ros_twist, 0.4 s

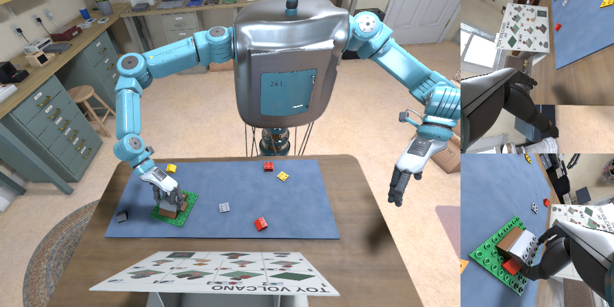R 510 -437 53, 32 -12 -94, 35 94 0, 38, tips 15 11 124, 17 83 125, 7 45 64. L 560 241 156, 28 20 -94, -57 82 0, 96, tips 15 12 123, 21 -106 124, 4 -106 125. Base. Camera 884 -181 685, -68 -6 -73, 1 100 -9

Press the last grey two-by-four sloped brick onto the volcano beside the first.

right_twist: {linear: {x: -0.001, y: 0.001, z: -0.024}, angular: {x: 0.00, y: 0.00, z: 0.00}}
right_gripper: {position: 0.023}
right_thumb: {thumb_x: 0.000, thumb_y: 0.003, thumb_z: -0.003}
right_index: {index_x: -0.001, index_y: -0.005, index_z: -0.002}
right_middle: {middle_x: 0.000, middle_y: 0.000, middle_z: -0.003}
left_twist: {linear: {x: 0.000, y: 0.000, z: 0.000}, angular: {x: 0.00, y: 0.00, z: 0.00}}
left_gripper: {position: 0.096}
left_thumb: {thumb_x: 0.000, thumb_y: 0.000, thumb_z: 0.000}
left_index: {index_x: 0.000, index_y: 0.000, index_z: 0.000}
left_middle: {middle_x: 0.000, middle_y: 0.000, middle_z: 0.000}
cmd_vel: {linear: {x: 0.000, y: 0.000}, angular: {z: 0.000}}
